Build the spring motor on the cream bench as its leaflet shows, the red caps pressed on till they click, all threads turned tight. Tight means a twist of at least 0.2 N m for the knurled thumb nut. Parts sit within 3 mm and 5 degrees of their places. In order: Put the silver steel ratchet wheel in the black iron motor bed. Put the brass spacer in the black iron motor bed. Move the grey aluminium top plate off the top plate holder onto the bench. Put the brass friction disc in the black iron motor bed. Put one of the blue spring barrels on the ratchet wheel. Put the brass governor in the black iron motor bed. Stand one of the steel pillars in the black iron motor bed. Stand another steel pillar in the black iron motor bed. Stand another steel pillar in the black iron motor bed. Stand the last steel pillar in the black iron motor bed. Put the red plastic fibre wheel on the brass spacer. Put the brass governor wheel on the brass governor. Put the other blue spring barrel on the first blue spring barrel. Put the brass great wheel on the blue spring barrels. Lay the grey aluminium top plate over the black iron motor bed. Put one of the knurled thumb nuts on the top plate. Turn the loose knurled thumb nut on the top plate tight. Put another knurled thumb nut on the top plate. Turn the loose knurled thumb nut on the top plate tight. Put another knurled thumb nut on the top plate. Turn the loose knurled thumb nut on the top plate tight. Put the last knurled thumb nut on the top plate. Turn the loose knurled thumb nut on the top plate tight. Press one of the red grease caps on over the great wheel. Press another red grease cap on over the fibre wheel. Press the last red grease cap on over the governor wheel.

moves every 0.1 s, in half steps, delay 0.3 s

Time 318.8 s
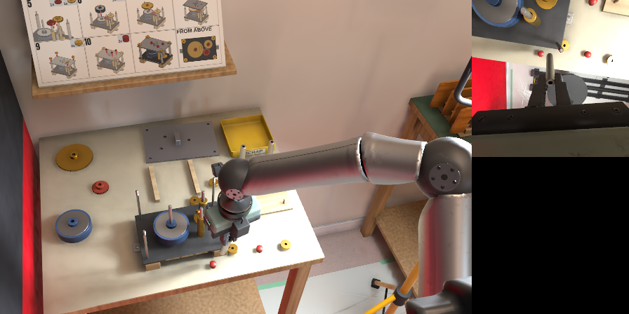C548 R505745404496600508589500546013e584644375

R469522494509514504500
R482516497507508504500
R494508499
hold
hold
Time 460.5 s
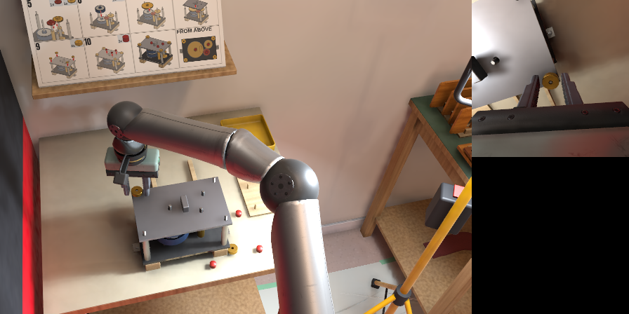C548 R454741433500600500400500491034e529671385

hold
hold
R500502500500550502500e499496496
R500502500500598502500
R500502500500612500500
R500502500500612500500e487480485
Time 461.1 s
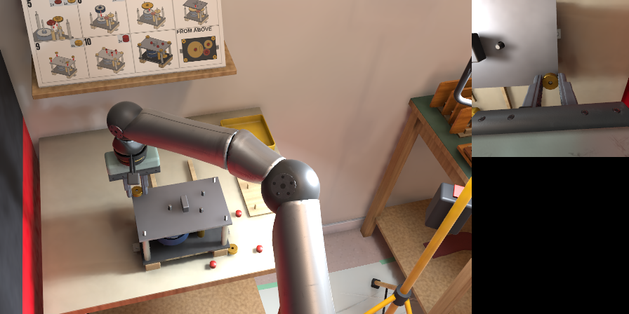C548 R454741433501600500404501472024e530672386

R500502500500612500500
R502502500500612500500
R502502498500612498500
R502502498500612498500e485482485
R502502498498612500500
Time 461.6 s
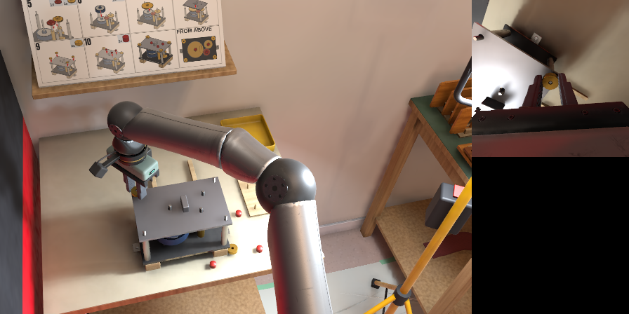C548 R453741433500600500419500559024e527667382

R502502498498612500500
R503502496498612500500
R503502496498612498500
R503502496498612498500e481488484
R503502496498612500500
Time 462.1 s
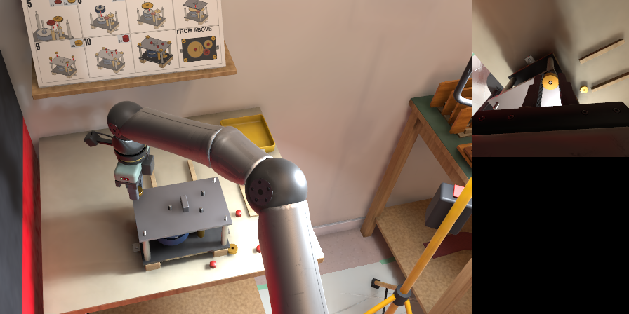C548 R453741434499600500525500597024e522662377

R503502494498612500500
R501502494498612500500
R501502494498612500500e481492484
R501502494498612500500
R499502494500612500500
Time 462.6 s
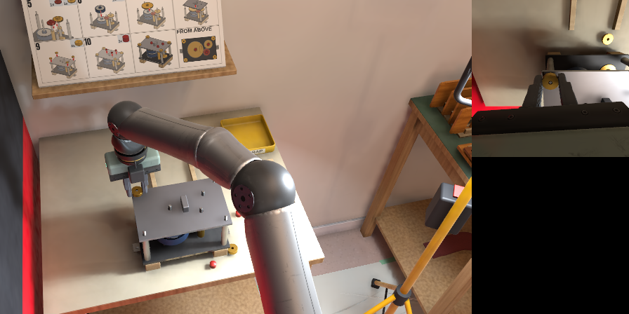C548 R453741434500600500594500534024e516658372

R499502496500612500500
R499502496498612500500e480496486
R499502496498612500500
R499502496500612500500
R498502498500612500500
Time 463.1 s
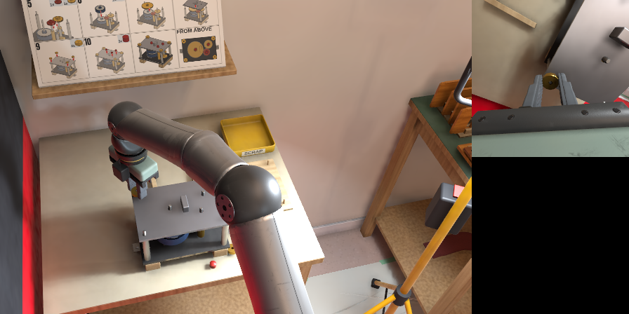C548 R454741434500600501574500432024e510656367

R498502498500612500500
R498502498500604500510e484500489
R498502498500564500500
hold
R500500500500502500500
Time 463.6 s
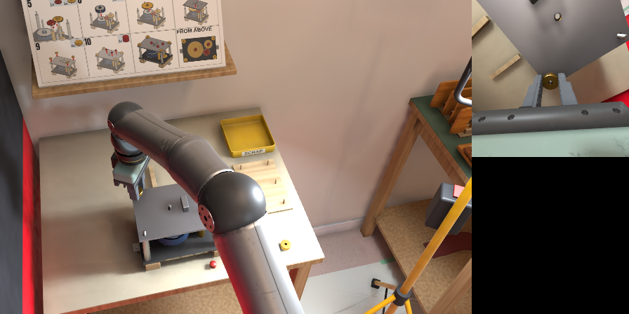C548 R454741433500600500464500407024e503655363

R500500502500492500500
R500500502500452500500
R500500500500408500500
R500500500500390500500
R500500500500388500500
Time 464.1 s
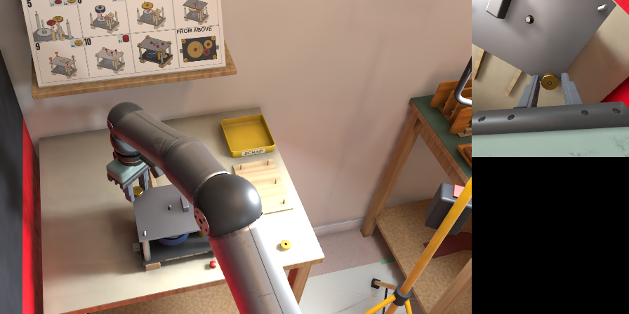C548 R453741433500600500440500420034e503655362

R500500500500388500500
R500500500500388500500e527506520
R500500500500390500500
R502500500500390500500
R500500498500388500500
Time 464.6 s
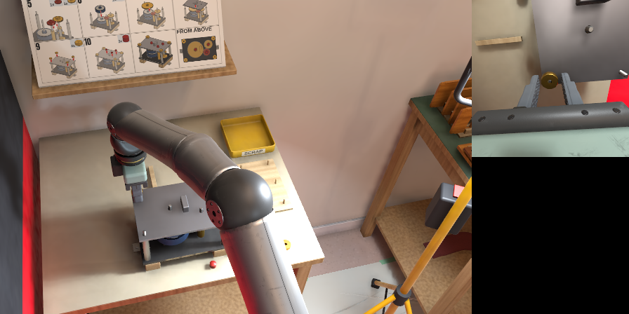C548 R453741433500600500536500407034e507656366

R500500500498386500500
R500500500498388500500e522512521
R500500500500388500500
R500500500500388500500
R500502500500388500500e522514521
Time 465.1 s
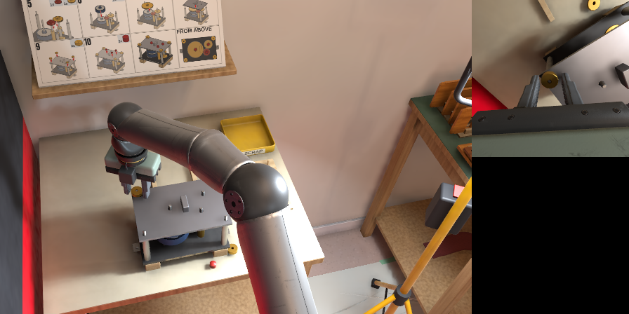C548 R453741433500600500599500488034e514657370

R500502502500388500500
R500500500500388500500
R498500500500388500500
R500500500500388500500e521518518
R502500500500388500500
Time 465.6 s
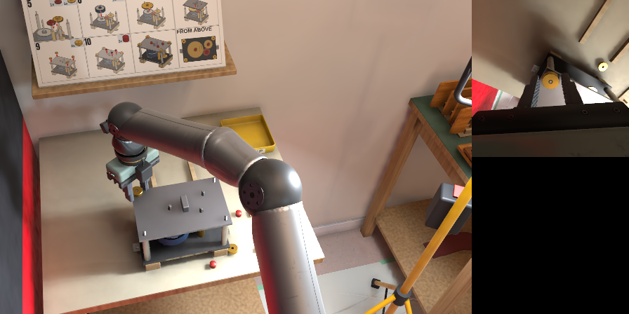C548 R454741433500600500566500575034e520661376

R500500500500388500500
R498500500500388500500
R500500500500388500500e518522520
R502500500500388500500
R500500500500390500500
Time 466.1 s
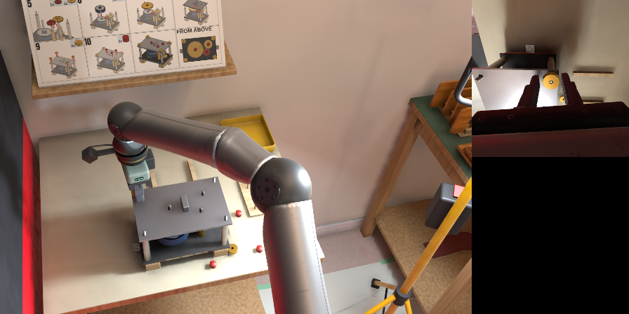C548 R453741433500600500454500589034e525665381

R498500500500390500500
R500500500500396500466e515524515
R502502500500436500500
R500502500500478500500
hold
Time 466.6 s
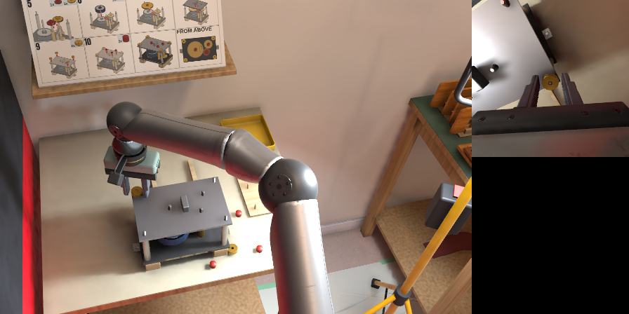C548 R453741433500600500400500501034e529671385

hold
hold
R500502500500550500500
R500502500500598500500
R500502500500610500500
R500502500500612500500e489482486
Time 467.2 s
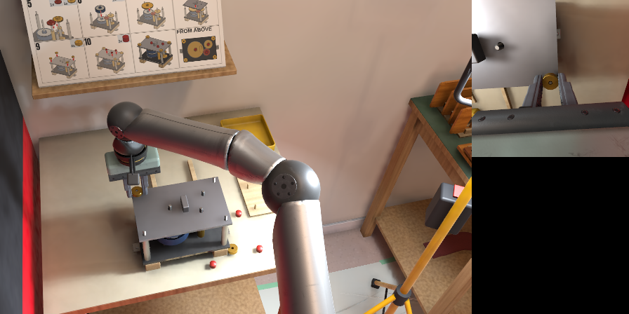C548 R454741433500600500404500472024e530673387

R500502500500612500500
R502502500500612500500
R502502498500612500500
R502502498500612498500e485482485
R502502498500612498500
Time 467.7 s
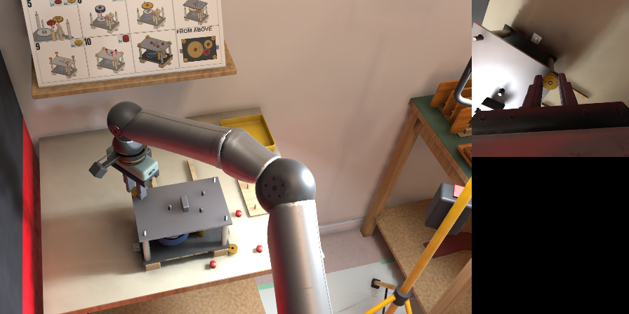C548 R453741433500600500426500567024e527668382

R502502498500612500500
R503502496500612500500
R503502496498612500500
R503502496498612500500e481490484
R503502494498612500500
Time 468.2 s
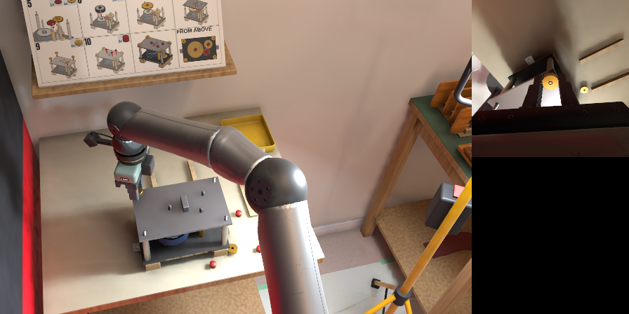C548 R453741434499600500525500597024e522662377

R503502494498612500500
R501502494498612500500
R501502494498612500500e480492486
R501502494498612500500
R499502494498612500500
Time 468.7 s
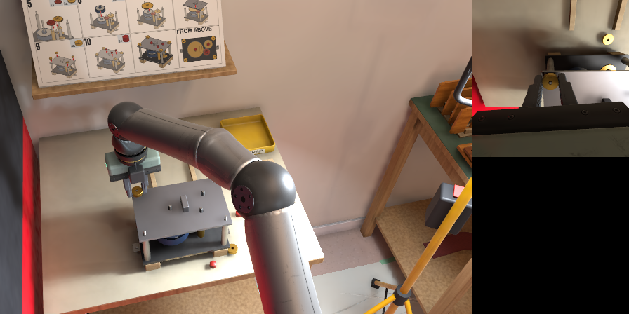C548 R453741434500600501597500523024e516658372

R499502494498612500500
R499502496498612500500
R499502496498610500500e482496488
R499502496500610500500
R496502497500612500500
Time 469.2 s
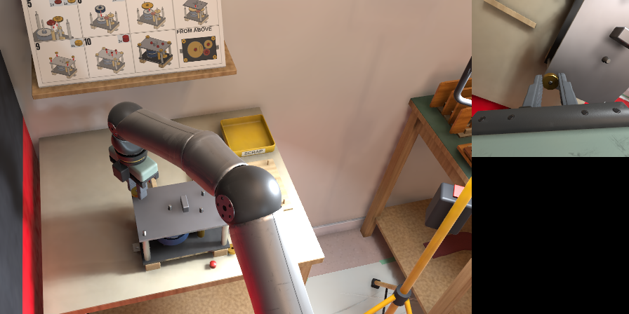C548 R454741434500600501565500424024e510656367

R496502497500612500500
R498502498500604500510
R498502498500564500500
R498502500500522500500
hold
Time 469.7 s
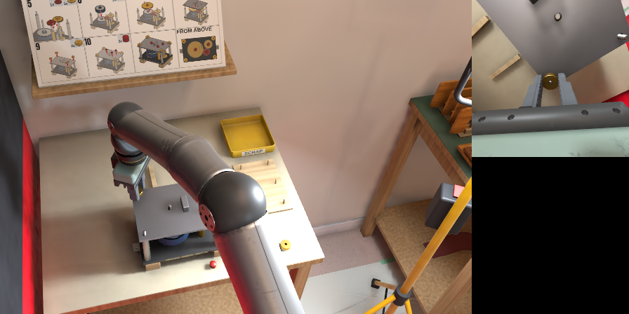C548 R454741433500600500464500407024e504655363

R500500500500490500500
R500500500500450500500e517500509
R500500500500410500500
R500500500500392500500
R500500500500388500500
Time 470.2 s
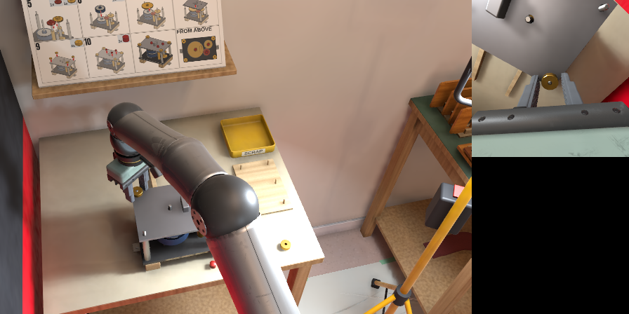C548 R453742433500600500441500419034e502655362

R500500500500388500500
R500500500498388500500e527506520
R500500500498388500500
R502500502500388500500
R498500500500388500500
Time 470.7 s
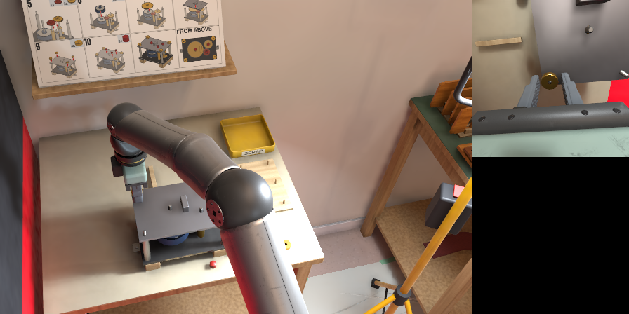C548 R453742433500600500535500406034e508656366

R498500500500388500500
R502500500500388500500e527512520
R502500498498390500500
R500500500498388500500
R498500500500388500500
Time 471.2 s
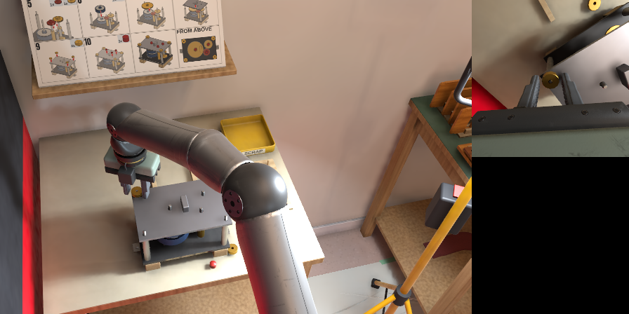C548 R453742433500600500597500477034e514657371

R500500500500388500500
R500500500500388500500e522516521
R500502500500388500500
R500500500500388500500
R500500500500388500500
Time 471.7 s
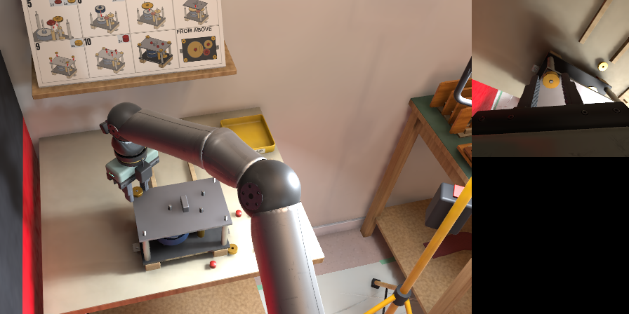C548 R453741433500600500566500575034e520661375

R500500500500388500500e520520520
R500502500500388500500
R500502502500390500500
R500500500500390500500
R500498500500388500500e515524517
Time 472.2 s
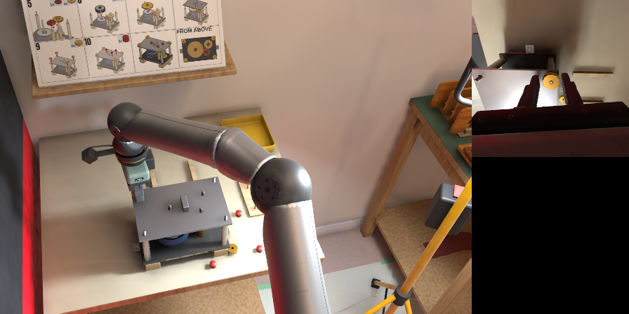C548 R453741433500600500464500593034e525666381

R500500498500388500500
R500502500500396500466
R500500500500436500500
R500500500500480500500
hold
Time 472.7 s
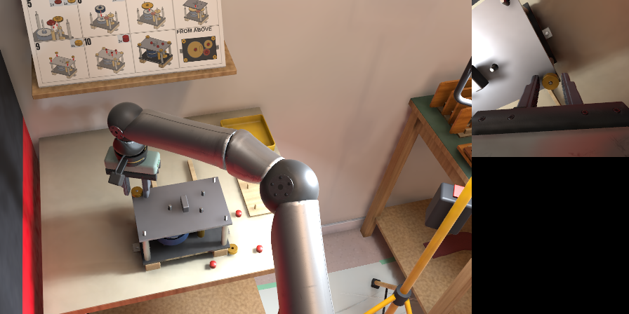C548 R454742433500600500400500501034e530672385

R500500500500500500500
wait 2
R500500500500548500500
R500500500500596500500e490484490
R500500500500610500500
R500500500500612500500
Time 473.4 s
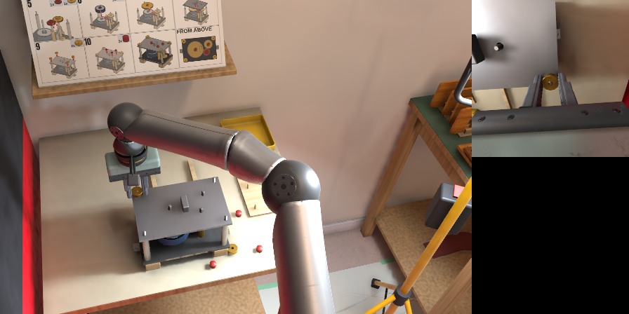C548 R454742433500600500404500473024e530673386

R500500500500614500500e487480485
R502500500500612500500
R502500500500612500500
R502500498500612498500
R502500498500612498500e483482482
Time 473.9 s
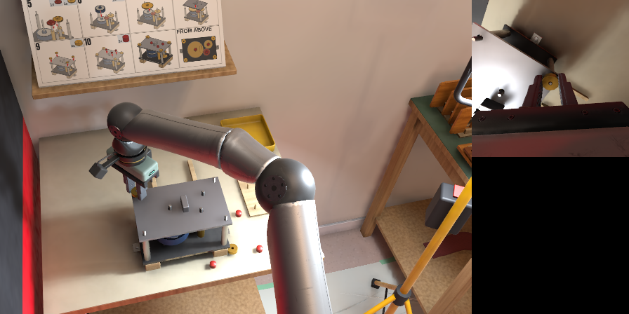C548 R453742433500600500426500567024e527668383

R502500498500612500500
R503500496500612500500
R503500496498612500500
R503500496498612500500
R503500494498612500500e483490484
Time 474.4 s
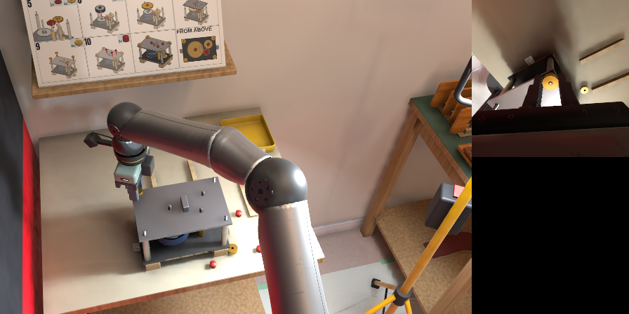C548 R453742434500600500525500597024e522662378

R503500494498612500500
R501500494498612500500
R501500494498612500500
R501500494498612500500
R499500494498612500500e482492486
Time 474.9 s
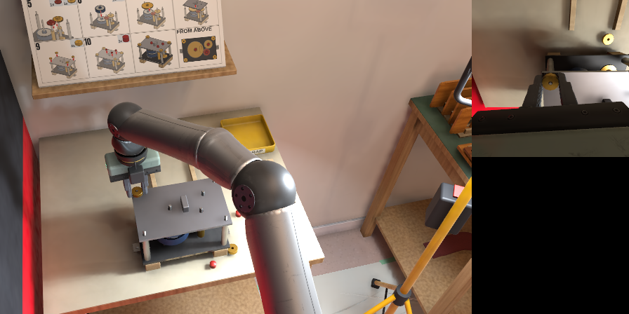C548 R453742434500600501597500523024e516659373

R499500496500606500500
R500500498500568500500
hold
hold
hold
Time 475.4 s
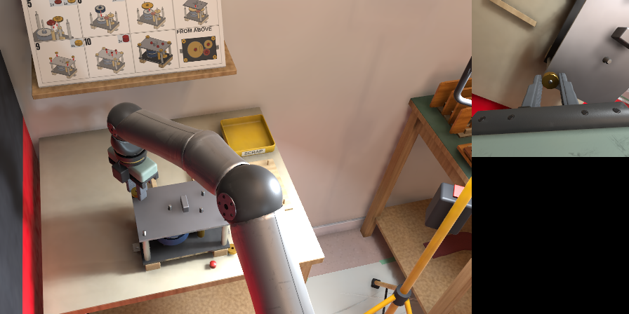C548 R453742433500600500569500427026e510656368

R502498498500500500510
R502500498500500500507
hold
hold
hold
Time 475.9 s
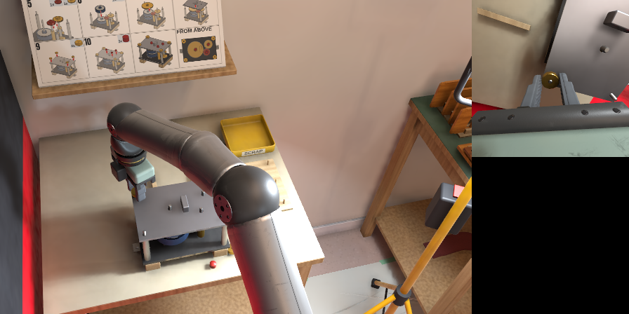C548 R453742433500600500561500421036e510656368

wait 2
R500480500
R506462499500496500505
R529456496500484500500
R561462492498472500500
R592474490500460500500
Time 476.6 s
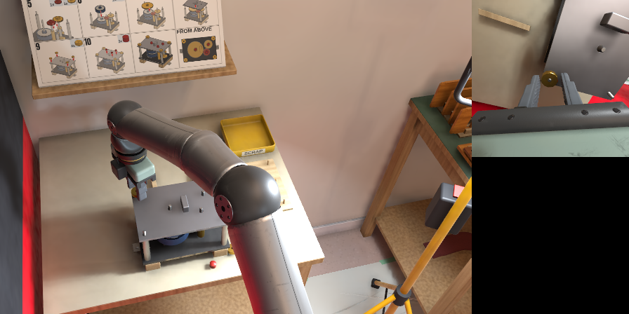C548 R454739433500600500561500421033e510656367

R613490487500450500500
R619504485498444500500
R622512483498438500500e575472472
R620514483500434500500e571476473
R619514485500432500500
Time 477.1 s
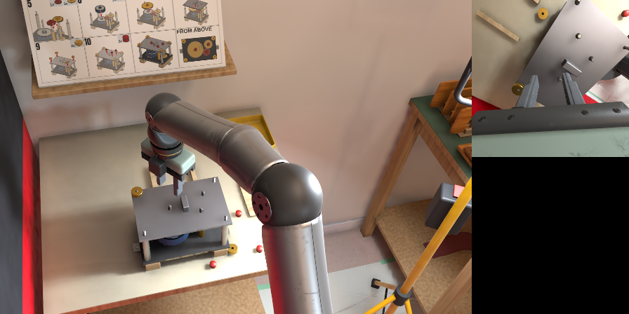C548 R473732431500600500582500443038e523646361

R619516485500430500500
R619518485498430498500
R617524484498430498500
R613534486500432500500
R605548486500438500500
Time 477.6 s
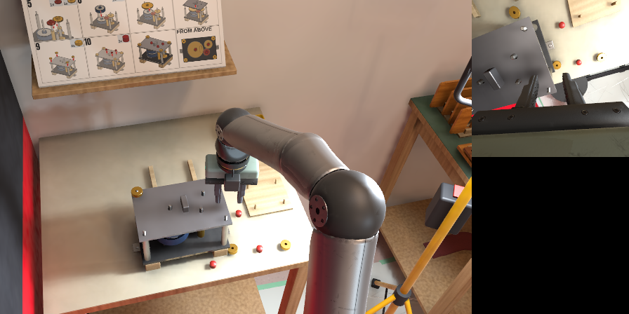C548 R510736426500600500600500510038e542639352

R592560488500442500500e553514508
R571574493500450500500e551522522
R552580494500458498500e541528532
R527574495500468498500
R513564498500478500500
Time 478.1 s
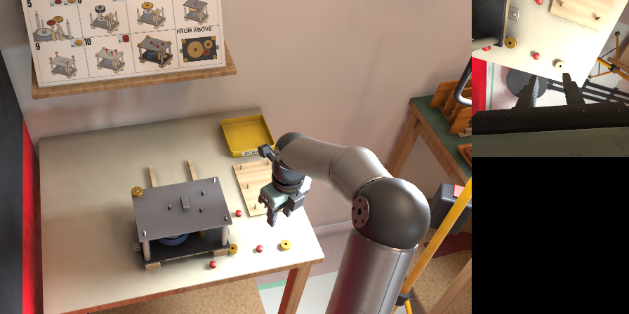C548 R539749423499600500576500565038e556639350

R504546499500488500500
R500528500500494500500
R500512500
R500504500
hold
